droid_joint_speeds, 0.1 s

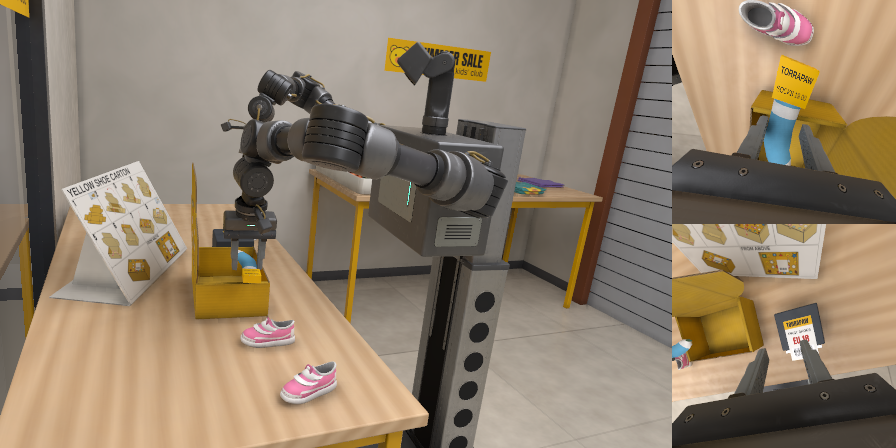R joints 130 53 -111 122 -72 15 -18, 488 -310 248, 26 17 -95, 0 -98 -17, 44. L joints 107 19 -105 100 -69 16 81, 522 95 136, -1 -15 -99, 100 -4 0, 45. Torso joints 652. Base. Camera 696 1188 550, -31 -91 -27, -95 30 9

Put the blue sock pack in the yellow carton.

[-0.01, 0.00, 0.00, -0.01, 0.00, 0.00, -0.01, 0.60, -0.09, -0.75, -0.04, -0.69, 0.08, 0.07, 0.09, 0.68, 0.001, 0.000, 0.000, 0.00]
